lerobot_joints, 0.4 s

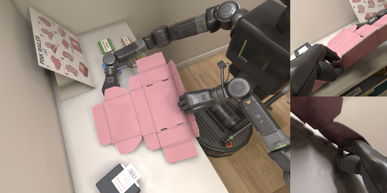R joints 64 38 -46 45 137 -66 -87, 660 -247 -4, 25 62 -74, 38 65 66, 0, tips 33 78 94, 29 109 122, 6 40 64, -10 38 59, -22 37 54. L joints 95 33 -83 133 40 -74 92, 431 -32 114, 14 -37 -92, -93 28 -25, 0, tips 17 -43 123, 24 -55 125, 5 -54 125, -12 -53 121, -26 -53 109. Torso joints 182. Base. Camera 731 202 781, -23 -45 -86, -85 52 -5
{"right_j1.pos": 64.4, "right_j2.pos": 37.9, "right_j3.pos": -45.7, "right_j4.pos": 44.9, "right_j5.pos": 136.8, "right_j6.pos": -65.6, "right_j7.pos": -86.8, "right_grip.pos": 0, "right_thumb_x.pos": 32.7, "right_thumb_y.pos": 77.7, "right_thumb_z.pos": 94.2, "right_index_x.pos": 28.6, "right_index_y.pos": 109.3, "right_index_z.pos": 121.6, "right_middle_x.pos": 5.7, "right_middle_y.pos": 40.3, "right_middle_z.pos": 64.3, "right_ring_x.pos": -10.4, "right_ring_y.pos": 37.5, "right_ring_z.pos": 58.8, "right_little_x.pos": -22.0, "right_little_y.pos": 37.3, "right_little_z.pos": 54.3, "left_j1.pos": 95.1, "left_j2.pos": 32.5, "left_j3.pos": -83.4, "left_j4.pos": 132.8, "left_j5.pos": 39.9, "left_j6.pos": -73.9, "left_j7.pos": 92.5, "left_grip.pos": 0, "left_thumb_x.pos": 17.0, "left_thumb_y.pos": -42.8, "left_thumb_z.pos": 123.4, "left_index_x.pos": 23.7, "left_index_y.pos": -55.2, "left_index_z.pos": 125.5, "left_middle_x.pos": 4.6, "left_middle_y.pos": -54.5, "left_middle_z.pos": 124.6, "left_ring_x.pos": -12.4, "left_ring_y.pos": -53.2, "left_ring_z.pos": 120.9, "left_little_x.pos": -26.5, "left_little_y.pos": -52.5, "left_little_z.pos": 108.9, "t1.pos": 182.5, "forward.pos": 0.0, "left.pos": 0.0, "turn_left.pos": 0.0}

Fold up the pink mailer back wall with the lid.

{"right_j1.pos": 62.1, "right_j2.pos": 37.1, "right_j3.pos": -40.0, "right_j4.pos": 47.2, "right_j5.pos": 141.1, "right_j6.pos": -64.6, "right_j7.pos": -89.8, "right_grip.pos": 0, "right_thumb_x.pos": 33.1, "right_thumb_y.pos": 78.4, "right_thumb_z.pos": 94.1, "right_index_x.pos": 28.8, "right_index_y.pos": 108.6, "right_index_z.pos": 121.8, "right_middle_x.pos": 5.7, "right_middle_y.pos": 40.3, "right_middle_z.pos": 64.2, "right_ring_x.pos": -10.5, "right_ring_y.pos": 37.6, "right_ring_z.pos": 58.8, "right_little_x.pos": -21.6, "right_little_y.pos": 37.4, "right_little_z.pos": 54.3, "left_j1.pos": 97.9, "left_j2.pos": 23.5, "left_j3.pos": -88.4, "left_j4.pos": 121.6, "left_j5.pos": 51.7, "left_j6.pos": -79.8, "left_j7.pos": 86.3, "left_grip.pos": 0, "left_thumb_x.pos": 17.0, "left_thumb_y.pos": -65.7, "left_thumb_z.pos": 112.4, "left_index_x.pos": 19.4, "left_index_y.pos": -37.0, "left_index_z.pos": 116.6, "left_middle_x.pos": 4.7, "left_middle_y.pos": -48.5, "left_middle_z.pos": 121.6, "left_ring_x.pos": -11.8, "left_ring_y.pos": -50.3, "left_ring_z.pos": 119.7, "left_little_x.pos": -27.1, "left_little_y.pos": -52.3, "left_little_z.pos": 108.9, "t1.pos": 182.0, "forward.pos": -0.1, "left.pos": 0.0, "turn_left.pos": 0.0}
